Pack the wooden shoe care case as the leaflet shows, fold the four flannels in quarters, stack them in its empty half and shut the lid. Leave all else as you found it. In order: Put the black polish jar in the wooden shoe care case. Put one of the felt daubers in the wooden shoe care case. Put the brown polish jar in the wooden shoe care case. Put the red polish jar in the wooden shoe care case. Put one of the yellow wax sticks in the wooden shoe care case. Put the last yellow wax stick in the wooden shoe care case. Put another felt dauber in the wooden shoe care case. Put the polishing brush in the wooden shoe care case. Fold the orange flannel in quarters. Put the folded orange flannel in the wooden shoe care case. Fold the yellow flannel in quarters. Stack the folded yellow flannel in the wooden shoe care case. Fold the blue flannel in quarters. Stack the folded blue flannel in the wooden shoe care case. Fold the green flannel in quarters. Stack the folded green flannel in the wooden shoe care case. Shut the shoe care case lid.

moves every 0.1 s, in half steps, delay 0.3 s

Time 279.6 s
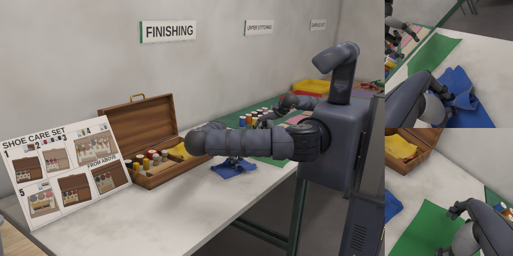C518 R591639647494600493425500566064t515507624i523586625m507586625r490540566l479539560e688604660 L555660605502600502419502441000t515469625i524454624m506453625r491460558l479460553e508600519

Lr499498499
hold
L499508498
hold
hold
L501506497
hold
L500508500
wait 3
L500496500
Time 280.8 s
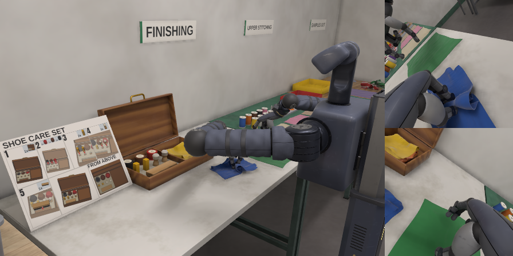C518 R591639647494600493425500566064t515507624i523586625m507586625r490540566l479539560e688604660 L555660605502600502419502441000t515469625i524454624m506453625r490457556l478458551e508600519

L499488498
L500476500
L502464499
L502458499
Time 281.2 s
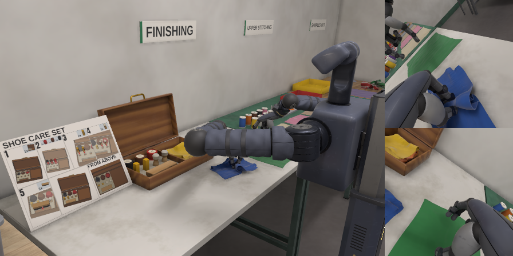C518 R591639647494600493425500566064t515507624i523586625m507586625r490540566l479539560e688605660 L555659605502600501419502441000t515468625i524454624m506453625r490457556l478458551e508599519

L500458500
L498460501
L499460498
L499458498e498476497
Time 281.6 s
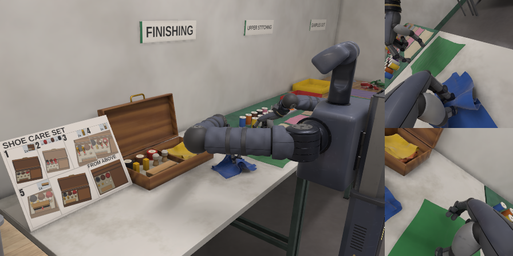C518 R591639647494600493425500566064t515507624i523586625m507586625r490540566l479539560e688604660 L555652605502600502419503441000t515468625i524454624m506453625r490457556l478458551e508597518

L500458500e499472503
L500460500
L500460500
L498458501
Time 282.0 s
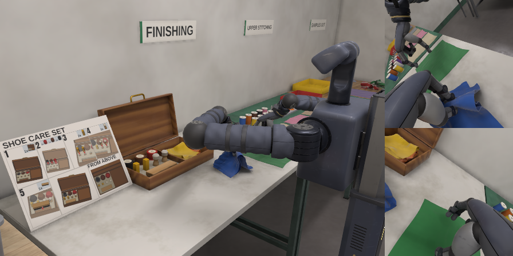C518 R591639647494600493425500566064t515507624i523586625m507586625r490540566l479539560e688604660 L555643605502600502419503442000t515468625i524454624m506453625r490457556l478458551e507592518

L500460500
L500460500
L500460500
L500464500e502478503
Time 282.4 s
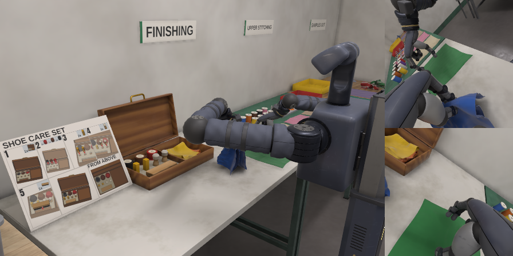C518 R591639647494600493425500566064t515507624i523586625m507586625r490540566l479539560e688605660 L554635605502600502419503442000t515468625i524454624m506453625r490457556l478458551e507588518

L500468500e502480503
L500476500e502484503
L500484500
L500492500
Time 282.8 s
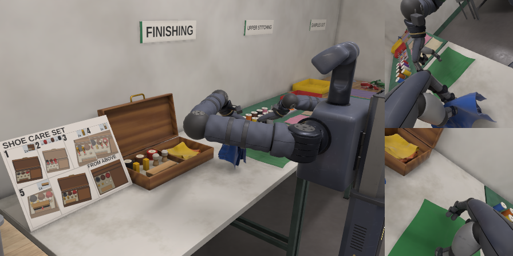C518 R591639647494600493425500566064t515507624i523586625m507586625r490540566l479539560e688605660 L554626605502600501419503442000t515468625i524454624m506453625r490457556l478458551e508584518

hold
hold
hold
hold
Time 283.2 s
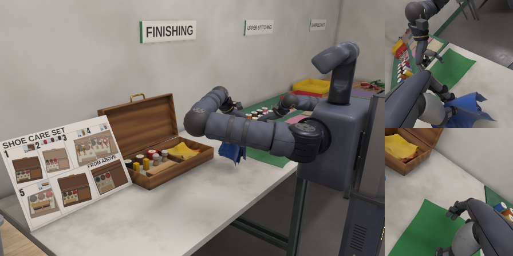C518 R591639647494600493425500566064t515507624i523586625m507586625r490540566l479539560e688605660 L554624605502600501419503442000t515468625i524454624m506453625r490457556l478458551e508582518

hold
hold
hold
hold
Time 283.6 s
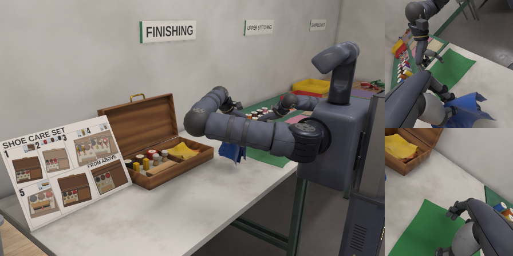C518 R591639647494600493425500566064t515507624i523586625m507586625r490540566l479539560e688605660 L554624605502600501419503442000t515468625i524454624m506453625r490457556l478458551e508582518

hold
hold
hold
hold
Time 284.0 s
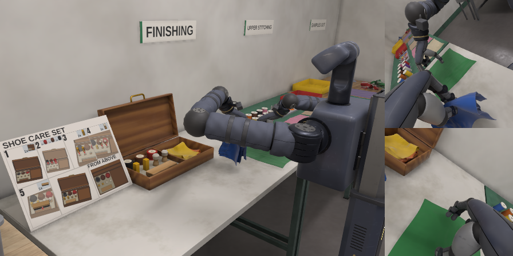C518 R591639647494600493425500566064t515507624i523586625m507586625r490540566l479539560e688605660 L555624605502600501419503442000t515468625i524454624m506453625r490457556l478458551e508582518

hold
hold
hold
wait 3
L497500499500494500500
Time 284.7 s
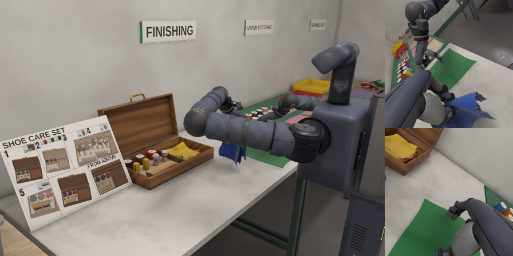C518 R591639647494600493425500566064t515507624i523586625m507586625r490540566l479539560e688605660 L555624605502600501419503442000t515468625i524454624m506453625r490457556l478458551e508582518

L495500499497486499500
L491500496496478500500
L489500497496474500500
L487500498496472500500
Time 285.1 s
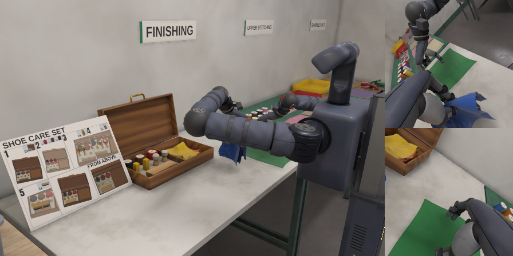C518 R591639647494600493425500566064t515507624i523586625m507586625r490540566l479539560e688605660 L554624605502600501420503440000t515468625i524454624m506453625r490457556l478458551e508582517

L487502498496470500500
L486502497494470501500
L488500496496470500500e502476487
L488500496496470500500e502476487
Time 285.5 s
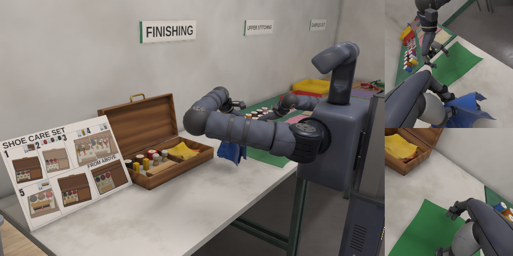C518 R591639647494600493425500566064t515507624i523586625m507586625r490540566l479539560e688605660 L552624604502600498432500427000t515468625i524454624m506453625r490457556l478458551e507579515

L489500497496470500500e502478487
L487502498494472501500e503480493
L487502498494472501500e503480493
L487500498496470500500e503480493
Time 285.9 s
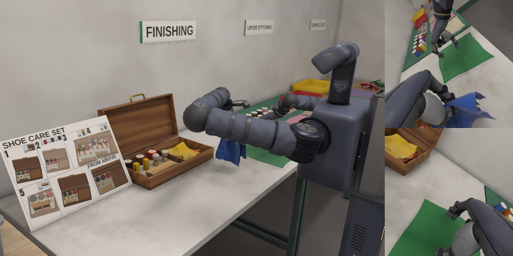C518 R591639647494600493425500566064t515507624i523586625m507586625r490540566l479539560e688604660 L549624604503600495450497414000t515468624i524454624m506453625r490457556l478458551e507575511

L486500497495470499500e503480493
L488500496495470499500
L488502496494470501500
L487502498494472501500
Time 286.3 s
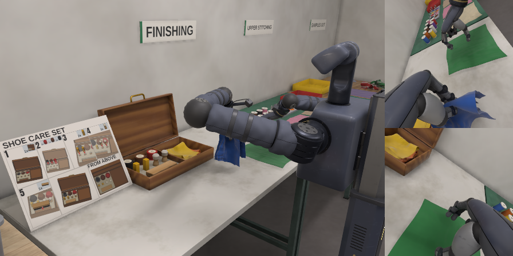C518 R591639647494600493425500566064t515507624i523586625m507586625r490540566l479539560e688604660 L547625603504600492470493405000t514468624i524454624m506453625r490457556l478458551e508571510

L487502498494472501500
L487500498496470500500
L486500497496470500500
L488502496494470501500
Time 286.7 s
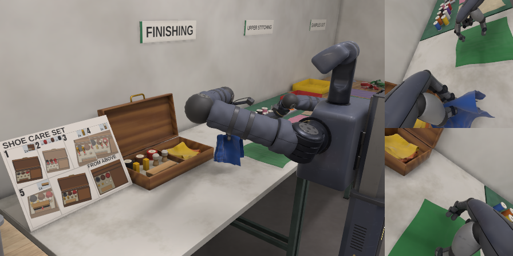C518 R591639647494600493425500566064t515507624i523586625m507586625r490540566l479539560e688604660 L544625602506599489491489401000t514468624i524454624m506453625r490457556l478458551e509567509

L488502496494470501500
L487500498496470500500t506460481e509480506
L487500498496472500500e509480506
L487500498494472501500
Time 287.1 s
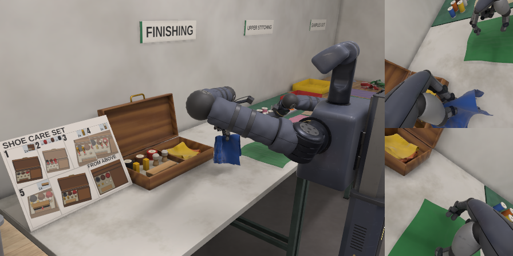C518 R591639647494600493425500566064t515507624i523586625m507586625r490540566l479539560e688604660 L541625602509599486513485402000t514468624i524454624m506453625r490457556l478458551e510564510

L486502497493470500500
L486502497496470500500
L486500497496470500500
L488500496494470501500
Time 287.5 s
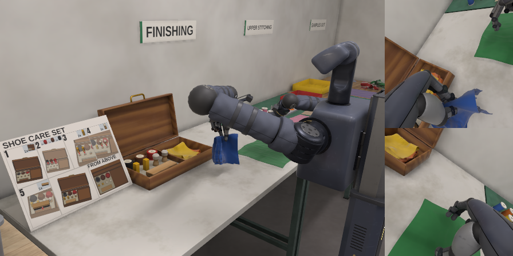C518 R591639647494600493425500566064t515507624i523586625m507586625r490540566l479539560e688605660 L539625601512598485534482408000t514468624i524454624m506453625r490457556l478458551e511561511

L488502496494470501500
L486502497494472501500
L486500497495472499500e509486511
L489500497495474499500
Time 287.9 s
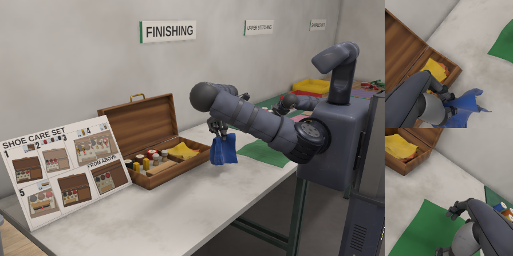C518 R591639647494600493425500566064t515507624i523586625m507586625r490540566l479539560e688605660 L536626600515598484553478418000t514468624i524454624m506453625r490457556l478458551e512558513

L492500498496476500500
L493500500497482502500
L495502499498488501500
hold
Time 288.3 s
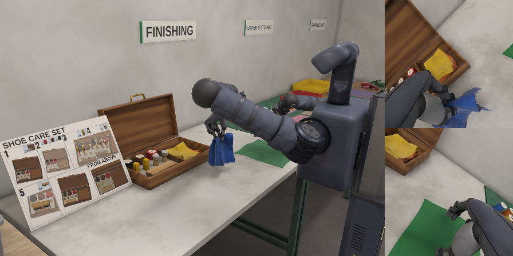C518 R591639647494600493425500566064t515507624i523586625m507586625r490540566l479539560e688605660 L533626600519597483569475432000t513468624i524454624m506453625r490457556l478458551e514556516

L499500498
hold
hold
hold
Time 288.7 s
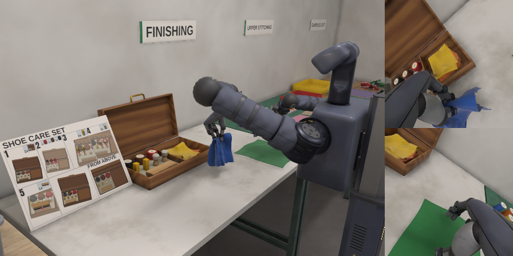C518 R591639647494600493425500566064t515507624i523586625m507586625r490540566l479539560e688605660 L532626600520597484575475439000t513468624i524455624m506453625r490457556l478458551e515555517

hold
hold
hold
hold
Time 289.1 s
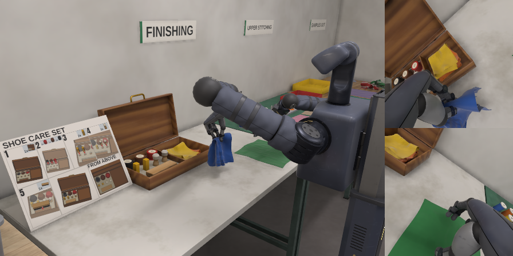C518 R591639647494600493425500566064t515507624i523586625m507586625r490540566l479539560e688605660 L532626599520597484575475439000t513468624i524455624m506453625r490457556l478458551e515555517

hold
hold
L495502503
L489506509499500498500
L481510514
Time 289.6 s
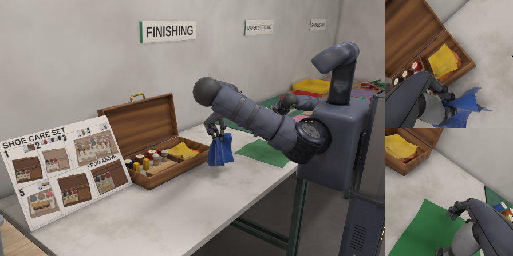C518 R591639647494600493425500566064t515507624i523586625m507586625r490540566l479539560e688605660 L532626599520597484575475439000t513468624i524455624m506453625r490457556l478458551e515555517

L475512520499500498500
L473512521
L475512520499498498500
L475512520
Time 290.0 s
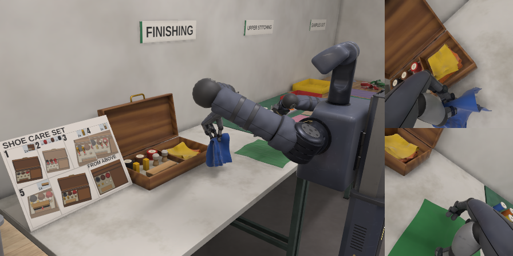C518 R591639647494600493425500566064t515507624i523586625m507586625r490540566l479539560e688605660 L529628602521596483575473439000t513468624i524455624m506453625r490457556l478458551e514557518

L475512520499500498500
L475512520e501508518
L473512521
L475512520500500500500
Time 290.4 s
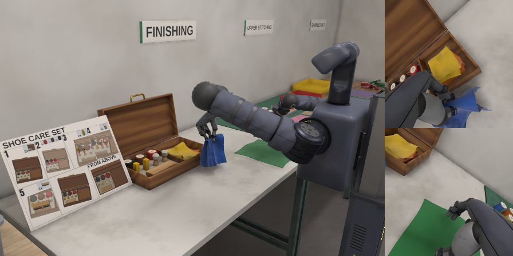C518 R591639647494600493425500566064t515507624i523586625m507586625r490540566l479539560e688605660 L524630606522596483575472440000t513468624i524455624m506453625r490457556l478458551e514560521

L475512520499500498500
L473512521
L475514520
L475512520
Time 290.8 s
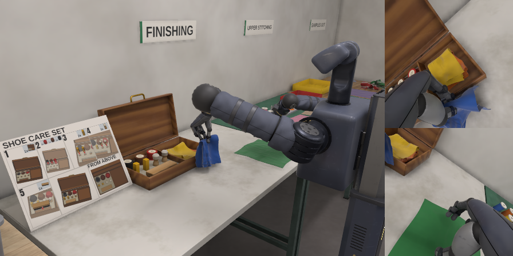C518 R591639647494600493425500566064t515507624i523586625m507586625r490540566l479539560e688604660 L518633610523596482574471440000t513468624i524455624m506453625r490457556l478458551e514563525

L475512520
L475514520
L475514520
L475512520
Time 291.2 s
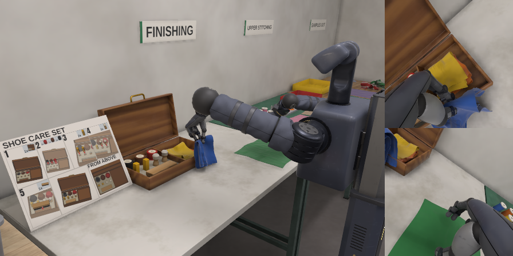C518 R591639647494600493425500566064t515507624i523586625m507586625r490540566l479539560e688604660 L513635615523595482574470440000t513468624i524455624m506453625r490457556l478458551e514566529

L475512520e508510521
L475512520501500502500
L475510520502500503500
L475510520503500505500
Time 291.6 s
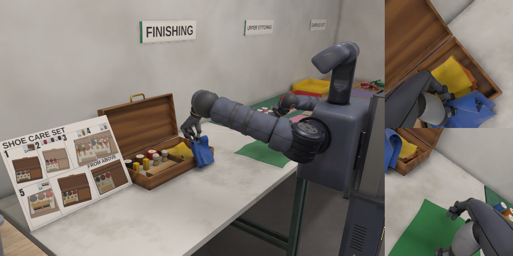C518 R591639647494600493425500566064t515507624i523586625m507586625r490540566l479539560e688604660 L507638619523595482574470440000t513468624i524455624m506453625r490457556l478458551e515570533

L473510521503498505500
L475510520505500504500
L475510520505500504500
L475510520504500507500
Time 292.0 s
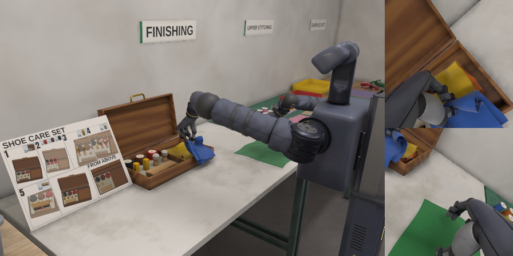C518 R591639647494600493425500566064t515507624i523586625m507586625r490540566l479539560e688605660 L502641624521596483575473440000t513468624i524455624m506453625r490457556l478458551e517573537

L475510520504500507500
L475508520506500506500
L475508520506500506500
L475510520504500507500
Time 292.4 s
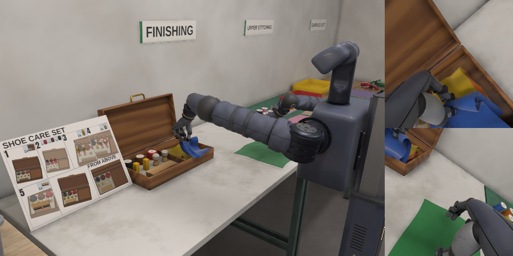C518 R591639647494600493425500566064t515507624i523586625m507586625r490540566l479539560e688605660 L496643628518597485576477439000t513468624i524454624m506453625r490457556l478458551e518576541

L473508521505500509500
L475508520508500509500e509506518
L476510519508500509500
L479512515507500508500
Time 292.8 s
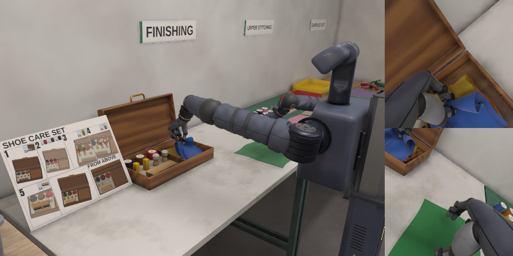C518 R591639647494600493425500566064t515507624i523586625m507586625r490540566l479539560e688605660 L490645633513598489577483438000t513468624i524454624m506453625r490457556l478458551e520580544

L484516512506500506500
L489514509505500504500
L494510506503498505500
L497506502
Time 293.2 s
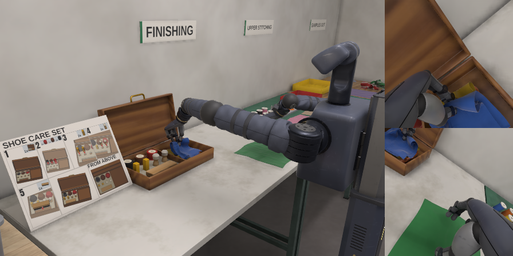C518 R591639647494600493425500566064t515507624i523586625m507586625r490540566l479539560e688605660 L485648637508599494577490437000t513468624i524454624m506453625r490457556l478458551e522582547

hold
hold
Lm497518488
Lt506461482i493515492
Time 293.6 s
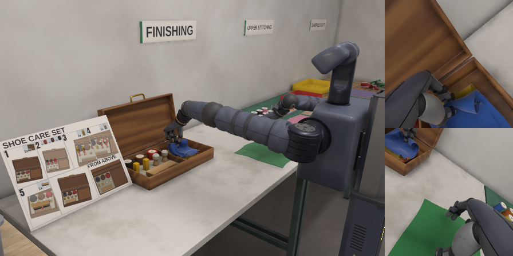C518 R591639647494600493425500566064t515507624i523586625m507586625r490540566l479539560e688605660 L484650638505600496578493438000t513468624i524454624m506453625r490457556l478458551e522584548

Lt505470488i496507496m498509493r500501502l500501501
L497498499t503489496i500492501m500493498r500501503l500501503
L496498500t502503500i501482501m499483500r500502508l501503506
L494498501t501507500i501483501m498482500r500501505l501502507
L493498504t500511502i500485500m498486501
L491496505t500505501i500494500m499495501r500500502
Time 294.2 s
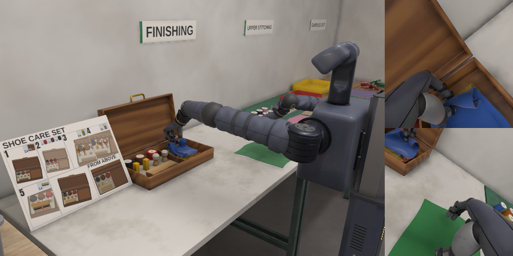C518 R591639647494600493425500566064t515507624i523586625m507586625r490540566l479539560e688605660 L483649638505600496578493438001t515465623i523449625m508448624r490458558l478459553e522584548

L491494505m500499500r500500502
L493492504i500501500r500500502
L493492504r500500502
L493492504
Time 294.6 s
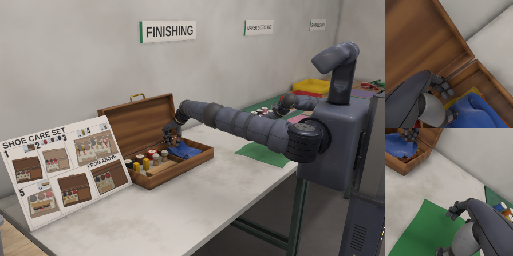C518 R591639647494600493425500566064t515507624i523586625m507586625r490540566l479539560e688605660 L482649639505600496578493438026t515474625i524433625m506432625r490459564l479461559e523585550

L492488507
L492484507m500501500
L494480506
L497478502
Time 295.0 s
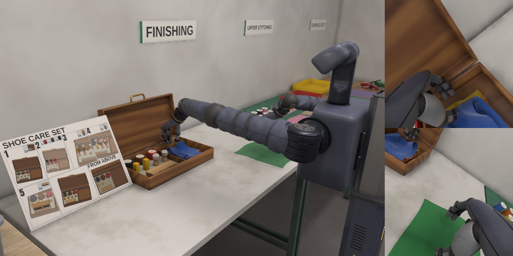C518 R591639647494600493425500566064t515507624i523586625m507586625r490540566l479539560e688605660 L480647640505600496578493438025t515473625i524434625m506433625r490460566l479461559e525586551

L498486501
hold
L500500500499502498500
hold
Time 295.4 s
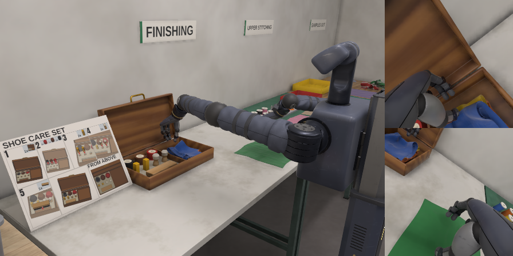C518 R591639647494600493425500566064t515507624i523586625m507586625r490540566l479539560e688605660 L479643641505600496578493438025t515473625i524434625m506434625r490460566l479461559e526585553

L500500500500500500500
hold
hold
hold
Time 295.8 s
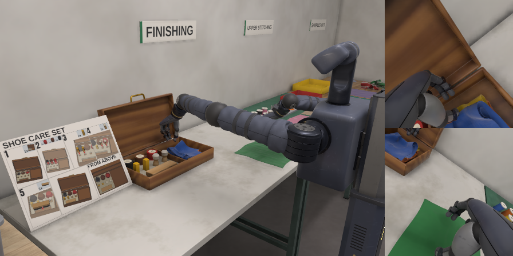C518 R591639647494600493425500566064t515507624i523586625m507586625r490540566l479539560e688605660 L479643641506600495578492437025t515473625i524434625m506434625r490460566l479461559e527585554

hold
L502480496
L506460494
L510452489
L516458483
L521466478500502500500e479454461
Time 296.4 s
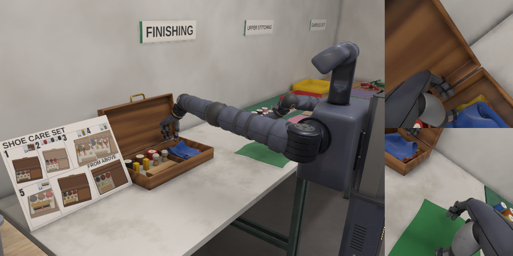C518 R591639647494600493425500566064t515507624i523586625m507586625r490540566l479539560e688605660 L479642641506600495578493437025t515473625i524434625m506434625r490460566l479461559e526584553

L527474472e477456455
L531476470500502500500
L532478469
L532480469499502498500
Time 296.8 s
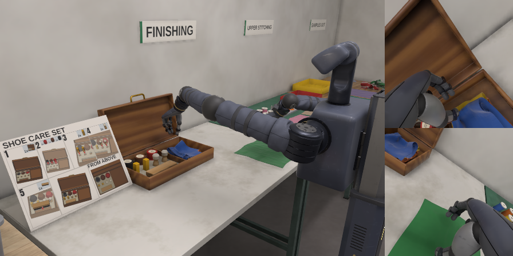C518 R591639647494600493425500566064t515507624i523586625m507586625r490540566l479539560e688605660 L482633638505600495577493437025t515473625i524434625m506434625r490460566l479461559e522576547

L532480469499504498500
L531478470
L531478470500502500500
L531480470500502500500e494470464
